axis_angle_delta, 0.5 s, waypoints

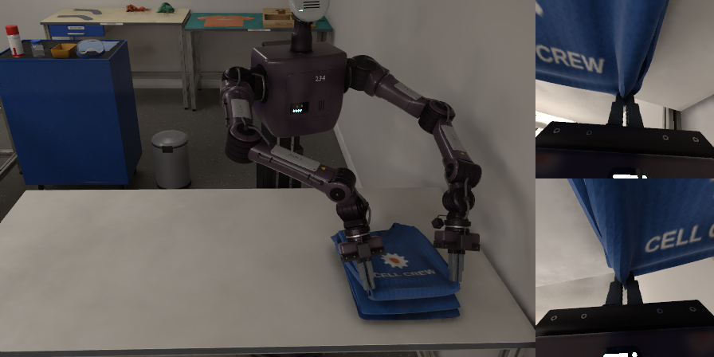R 685 -52 889, 59 1 -81, 21 96 17, 6. L 736 184 890, 53 -26 -81, 22 96 -17, 4. Base. Camera 1480 -632 1753, -81 30 -50, 34 94 1

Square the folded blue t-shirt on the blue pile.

right position: 1.4 -0.4 0.1; rotation: 0.46 -0.79 0.41 0.1; gripper: 0.5
left position: 1.4 -0.3 0.0; rotation: 0.55 -0.69 0.46 0.1; gripper: 0.4
base: 0.0 0.0 0.0
